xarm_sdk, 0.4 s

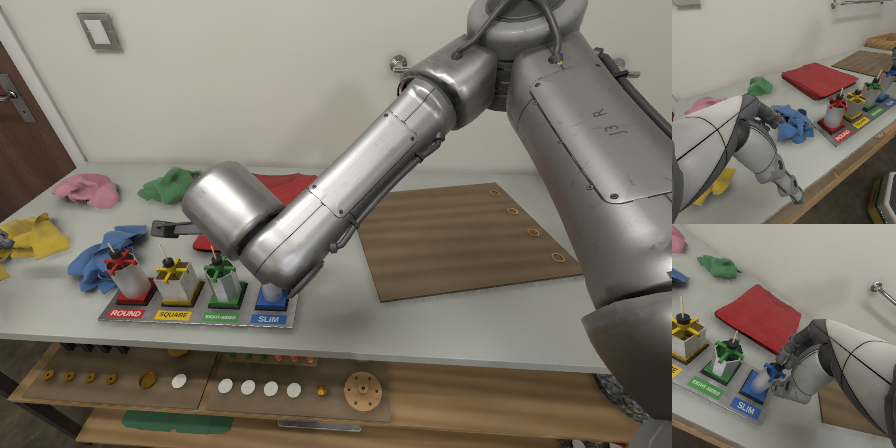R 528 6 152, 8 4 -100, 95 -30 7, 27, tips 15 28 134, 26 72 135, 7 72 134, -11 43 71. L 639 490 146, -26 -43 -87, -85 53 0, 104, tips 9 10 133, 25 -112 135, 7 -113 135, -11 -113 131. Base. Head -15 40. Camera 134 -19 537, 74 -20 -64, -26 -97 0
right.set_servo_cartesian([527.5, 5.9, 152.2, 176.2, -3.5, 72.9])
right.set_gripper_position(224)
right.move_thumb(14.9, 28.3, 134.1)
right.move_index(26.0, 71.8, 135.1)
right.move_middle(7.0, 71.8, 134.4)
right.move_ring(-10.6, 43.5, 71.2)
left.set_servo_cartesian([638.6, 490.5, 146.4, -179.7, -30.0, -122.3])
left.set_gripper_position(850)
left.move_thumb(8.8, 9.9, 133.1)
left.move_index(24.9, -112.5, 134.8)
left.move_middle(6.5, -112.6, 135.3)
left.move_ring(-11.4, -113.2, 131.3)
base.move(0.0, 0.0, 0.0)
head.move(-14.9, 39.8)

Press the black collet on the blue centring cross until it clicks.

right.set_servo_cartesian([527.0, 5.3, 159.5, 178.1, -3.0, 72.7])
right.set_gripper_position(250)
right.move_thumb(15.0, 28.2, 134.1)
right.move_index(25.8, 74.2, 136.2)
right.move_middle(6.8, 75.2, 137.4)
right.move_ring(-10.6, 43.2, 71.3)
left.set_servo_cartesian([640.3, 490.6, 145.9, -179.8, -30.0, -122.2])
base.move(-0.1, -0.1, 0.0)
